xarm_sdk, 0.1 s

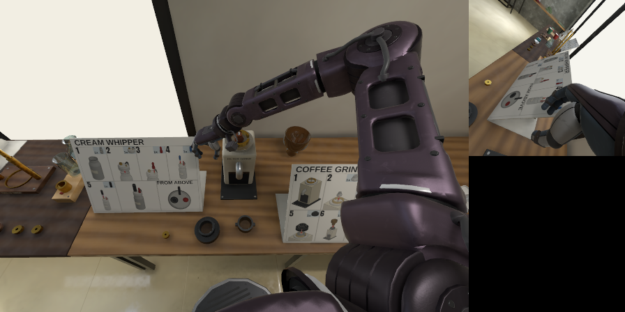R 498 -92 263, 0 1 -100, 54 84 0, 36, tips 13 15 105, 20 64 105, 5 64 105, -8 34 55, -18 32 50. Base. Head -22 51. Camera 122 -31 723, 58 -23 -78, -37 -93 0
arm.set_servo_cartesian([497.6, -92.2, 262.7, 179.7, -0.2, 147.2])
arm.set_gripper_position(381)
arm.move_thumb(13.1, 15.1, 104.7)
arm.move_index(19.9, 63.6, 105.2)
arm.move_middle(4.7, 64.0, 105.4)
arm.move_ring(-8.2, 33.6, 55.2)
arm.move_little(-17.6, 32.4, 49.5)
base.move(0.0, 0.0, 0.0)
head.move(-21.8, 51.2)

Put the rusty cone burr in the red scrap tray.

arm.set_servo_cartesian([510.1, -118.4, 273.1, 179.7, -0.3, 137.2])
arm.move_thumb(13.2, 15.2, 104.7)
arm.move_index(20.0, 63.3, 105.3)
arm.move_middle(4.7, 64.8, 105.5)
arm.move_ring(-8.2, 33.6, 55.3)
arm.move_little(-17.4, 32.4, 49.6)
